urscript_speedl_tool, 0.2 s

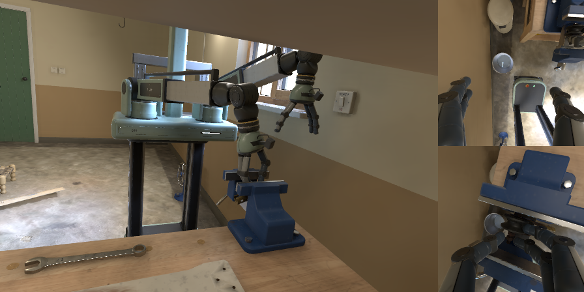R 133 250 674, 27 96 -3, -75 19 -64, 21, tips 0 -19 144, 12 27 146, -12 11 146. L 279 111 850, 0 100 0, -94 0 -35, 126, tips 0 75 145, 12 -74 147, -12 -74 147. Camera 357, 2 23 97, 99 -10 0

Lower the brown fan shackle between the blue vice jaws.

speedl(in_tool([0.016, -0.008, -0.079, 0.00, 0.00, 0.00]), a=5) # right
rq_move(207) # right
set_thumb([0.000, -0.005, 0.005]) # right
set_index([0.000, -0.015, 0.000]) # right
set_middle([0.000, 0.046, 0.001]) # right
speedl(in_tool([0.000, 0.000, 0.000, 0.00, 0.00, 0.00]), a=5) # left
rq_move(0) # left
set_thumb([0.000, 0.000, 0.000]) # left
set_index([0.000, 0.000, 0.000]) # left
set_middle([0.000, 0.000, 0.000]) # left
